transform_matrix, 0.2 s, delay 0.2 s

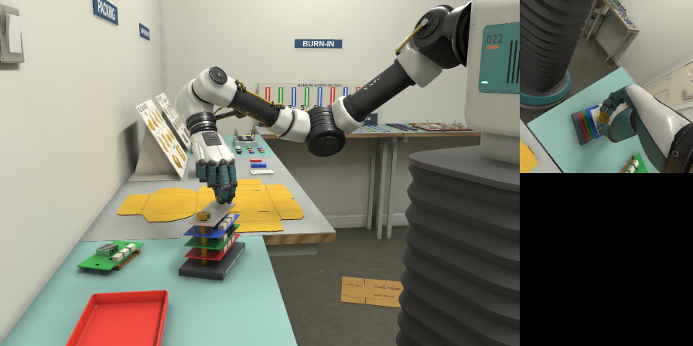R 431 -365 929, -1 1 -100, -3 100 1, 19, tips 16 30 124, 24 64 125, 6 63 124, -10 43 56, -22 42 51. Base. Camera 757 500 1190, -42 -88 -22, -90 43 0
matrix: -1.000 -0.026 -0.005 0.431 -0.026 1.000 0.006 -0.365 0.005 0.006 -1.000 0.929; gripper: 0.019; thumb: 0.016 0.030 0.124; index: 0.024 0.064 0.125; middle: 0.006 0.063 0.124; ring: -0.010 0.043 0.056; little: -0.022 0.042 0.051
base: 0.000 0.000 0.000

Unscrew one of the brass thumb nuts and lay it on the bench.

matrix: -1.000 0.010 -0.006 0.430 0.010 1.000 0.003 -0.366 0.006 0.003 -1.000 0.929; gripper: 0.005; thumb: 0.015 0.034 0.123; index: 0.023 0.061 0.125; middle: 0.006 0.062 0.124; ring: -0.011 0.043 0.056
